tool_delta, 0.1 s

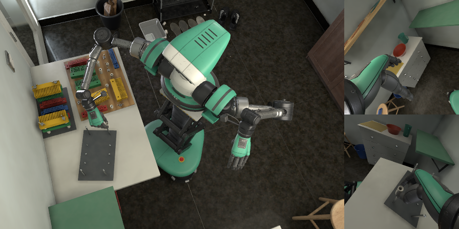R -256 1576 643, 34 94 7, 22 -1 -97, 4, tips 15 35 124, 15 63 125, 6 45 62, -10 43 56, -22 41 51. L 357 1284 392, -1 100 0, 19 1 98, 96, tips 15 12 123, 21 -106 124, 4 -106 125, -13 -107 122, -28 -104 102. Base. Camera 1766, 6 91 41, 100 -7 0

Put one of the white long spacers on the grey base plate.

R496497502501500500496t501510497i502490497m500500500r500500500l500500500 L500500500 B500500500
